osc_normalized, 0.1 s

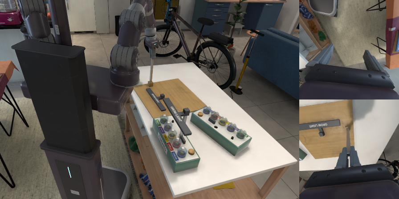R 572 -216 242, 12 -13 -98, 76 65 1, 12. L 337 463 295, 0 0 -100, 0 100 0, 94. Base. Camera -691 -436 803, 80 14 -58, 22 -97 6

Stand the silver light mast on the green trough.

[0.001, 0.001, 0.074, 0.000, 0.000, 0.000, 1.00, 0.000, 0.000, 0.000, 0.000, 0.000, 0.000, -1.00, 0.000, 0.000, 0.000]
